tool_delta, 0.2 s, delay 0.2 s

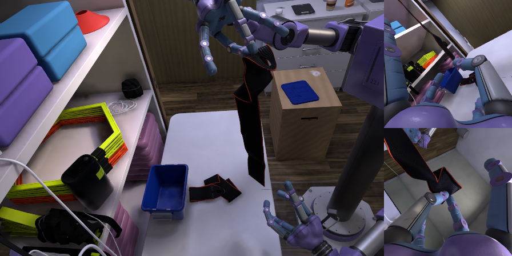R 93 314 574, 50 47 -73, 26 -88 -39, 0, tips 0 -11 181, 116 0 177, -1 8 183, -116 0 177. L 166 834 459, -54 -15 83, 84 0 54, 40, tips 0 30 179, 145 0 159, 0 -30 179, -145 0 159. Camera 1140, -10 69 71, 99 15 0

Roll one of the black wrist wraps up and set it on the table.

R500500500t500526483i500500500m501462474r500500500 L500500500500500500499t500500500i502500498m500499500r498500498
